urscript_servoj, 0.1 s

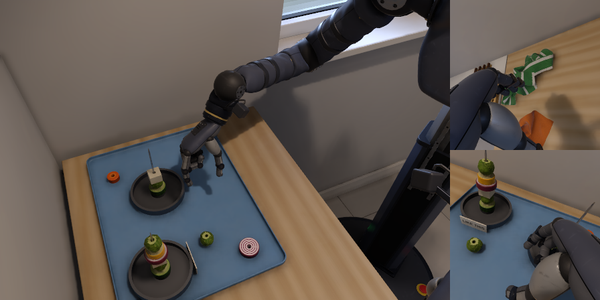R joints -13 35 17 109 41 -60 30, 467 -406 967, 17 36 -92, 90 -43 0, 40, tips 15 9 125, 15 84 126, 6 43 74, -10 40 66, -21 39 60. L joints 59 24 -54 105 32 -99 56, 574 80 1145, 0 0 -100, -100 0 0, 96, tips 15 12 123, 21 -106 124, 4 -106 125, -13 -107 122, -28 -104 102. Torso joints 855. Base. Camera 836 -7 1642, -51 -45 -73, -67 74 0
servoj([-0.2285, 0.6042, 0.3001, 1.9068, 0.7206, -1.0419, 0.5272]) # right
rq_move(149) # right
set_thumb([0.015, 0.009, 0.125]) # right
set_index([0.015, 0.084, 0.126]) # right
set_middle([0.006, 0.043, 0.074]) # right
set_ring([-0.010, 0.040, 0.066]) # right
set_little([-0.021, 0.039, 0.060]) # right
servoj([1.0342, 0.4189, -0.9380, 1.8378, 0.5637, -1.7193, 0.9738]) # left
rq_move(0) # left
set_thumb([0.015, 0.012, 0.123]) # left
set_index([0.021, -0.106, 0.124]) # left
set_middle([0.004, -0.106, 0.125]) # left
set_ring([-0.013, -0.107, 0.122]) # left
set_little([-0.028, -0.104, 0.102]) # left
set_torso([0.855])
set_base([0.000, 0.000, 0.0000])

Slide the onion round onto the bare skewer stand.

servoj([-0.1935, 0.5140, 0.2104, 1.9334, 0.6057, -1.0272, 0.5882]) # right
set_middle([0.006, 0.043, 0.073]) # right
servoj([1.0340, 0.4191, -0.9378, 1.8371, 0.5638, -1.7181, 0.9734]) # left
